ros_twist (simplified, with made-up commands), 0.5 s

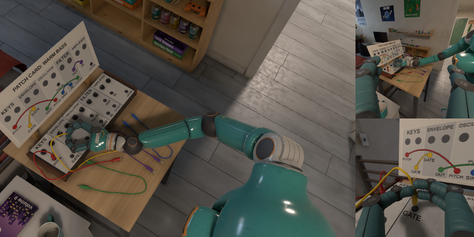R 665 -180 93, 98 21 -4, 21 -98 3, 0, tips 0 -9 127, 12 5 130, -12 10 131. L 326 207 350, 28 -96 -7, -96 -28 -2, 126, tips 0 75 145, 12 -74 147, -12 -74 147. Base. Camera 286 175 1071, 3 -51 -86, -93 -33 15

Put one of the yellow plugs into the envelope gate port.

right_twist: {linear: {x: 0.000, y: 0.000, z: -0.012}, angular: {x: 0.00, y: 0.00, z: 0.00}}
right_gripper: {position: 0.000}
right_thumb: {thumb_x: 0.000, thumb_y: 0.000, thumb_z: 0.000}
right_index: {index_x: 0.000, index_y: 0.000, index_z: 0.000}
right_middle: {middle_x: 0.000, middle_y: 0.000, middle_z: 0.000}
left_twist: {linear: {x: 0.000, y: 0.000, z: 0.000}, angular: {x: 0.00, y: 0.00, z: 0.00}}
left_gripper: {position: 0.126}
left_thumb: {thumb_x: 0.000, thumb_y: 0.000, thumb_z: 0.000}
left_index: {index_x: 0.000, index_y: 0.000, index_z: 0.000}
left_middle: {middle_x: 0.000, middle_y: 0.000, middle_z: 0.000}
cmd_vel: {linear: {x: 0.000, y: 0.000}, angular: {z: 0.000}}
